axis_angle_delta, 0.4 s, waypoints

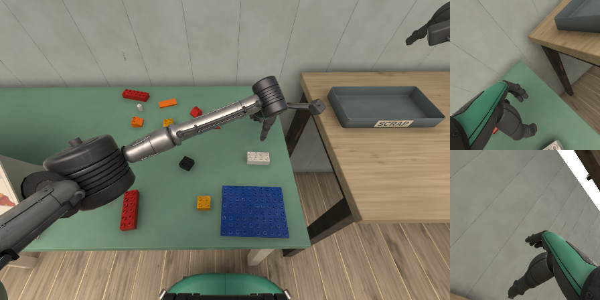R 636 -405 340, 81 -7 -58, 58 -5 82, 96, tips 15 -12 123, 21 106 124, 4 106 125, -13 107 122, -28 104 102. L 567 -116 51, 0 0 -100, -99 15 0, 58, tips 15 -11 124, 24 -83 126, 7 -83 125, -10 -40 66, -21 -39 60. Base. Head 0 43. Camera 161 0 492, 59 0 -81, 0 -100 0

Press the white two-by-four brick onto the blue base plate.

left position: -1.1 0.3 0.2; rotation: -0.01 0.03 1.00 0.5; thumb: 0.0 0.0 0.0; index: 0.0 0.0 0.0; middle: 0.0 0.0 0.0; ring: 0.0 0.0 0.0; little: 0.0 0.0 0.0
base: 0.0 0.0 0.0
head: -0.1 -0.1
